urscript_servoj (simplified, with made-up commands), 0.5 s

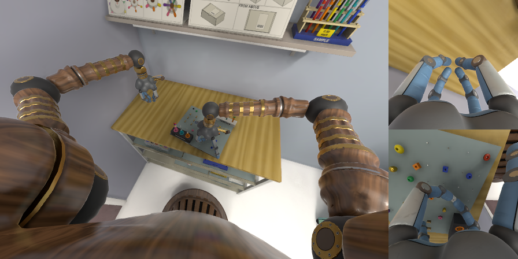R joints 25 79 -109 115 71 -78 -34, 512 17 878, 1 0 -100, -61 79 -1, 8, tips 0 -14 163, 137 0 164, 0 13 162, -140 0 163. L joints 61 84 -98 89 84 -81 101, 715 444 961, 0 0 -100, -32 -95 0, 19, tips 0 20 179, 20 0 179, 0 -19 179, -19 0 179. Torso joints 387. Base. Camera 107 16 1618, 53 10 -84, 19 -98 0
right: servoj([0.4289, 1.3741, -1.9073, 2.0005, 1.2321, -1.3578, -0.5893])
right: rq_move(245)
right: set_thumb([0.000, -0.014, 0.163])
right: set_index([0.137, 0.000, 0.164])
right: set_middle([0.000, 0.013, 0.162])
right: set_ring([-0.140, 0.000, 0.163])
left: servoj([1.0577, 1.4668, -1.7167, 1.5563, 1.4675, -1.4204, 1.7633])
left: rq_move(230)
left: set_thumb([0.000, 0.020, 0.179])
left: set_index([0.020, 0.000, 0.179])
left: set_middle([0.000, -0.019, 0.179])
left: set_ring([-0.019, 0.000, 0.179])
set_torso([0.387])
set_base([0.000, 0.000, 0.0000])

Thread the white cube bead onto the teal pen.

right: servoj([0.2852, 1.5110, -1.7436, 1.9694, 1.4410, -1.4346, -0.8640])
right: rq_move(255)
right: set_thumb([0.000, -0.011, 0.161])
right: set_index([0.133, 0.000, 0.168])
right: set_middle([0.000, 0.012, 0.161])
right: set_ring([-0.135, 0.000, 0.167])
left: servoj([1.0576, 1.4655, -1.7177, 1.5551, 1.4663, -1.4191, 1.7625])
left: set_ring([-0.020, 0.000, 0.179])
set_torso([0.388])
set_base([0.000, 0.000, -0.0002])
